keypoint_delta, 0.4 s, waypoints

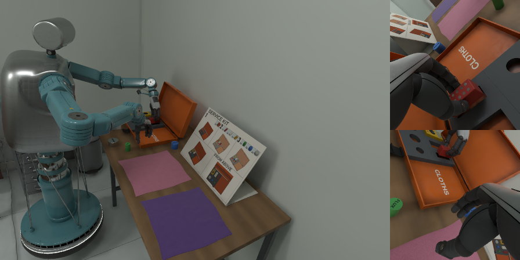R -191 612 1009, 0 100 0, 41 0 91, 60, tips 15 9 124, 21 84 125, 4 84 125. L -186 663 1351, 0 100 0, -51 0 86, 20, tips 15 -29 124, 20 -64 125, 5 -64 125. Base. Camera 730, 6 47 88, 99 -12 0

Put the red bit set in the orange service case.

R500500500498500496502500504t500501500i500500500m500500500 L500503500509501488493501513t503470488i500520492m500510496
